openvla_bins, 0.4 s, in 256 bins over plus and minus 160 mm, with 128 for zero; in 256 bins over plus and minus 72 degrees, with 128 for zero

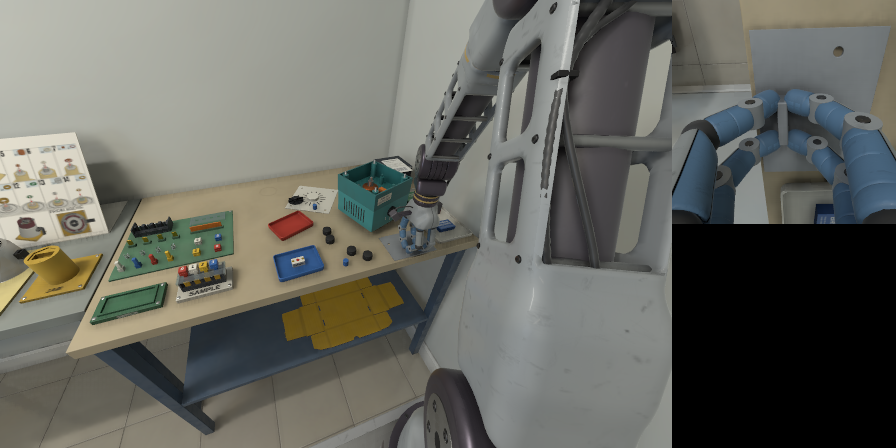R 218 61 696, 0 78 62, -32 -59 74, 2, tips 18 -10 146, 18 8 146, -18 8 146, -18 -10 145. Base. Head -19 39. Camera 503, 0 -78 -63

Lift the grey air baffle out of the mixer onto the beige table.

128 128 128 128 128 128 13 128 116 132 128 143 134 128 143 135 128 114 134 128 128 128 128 128
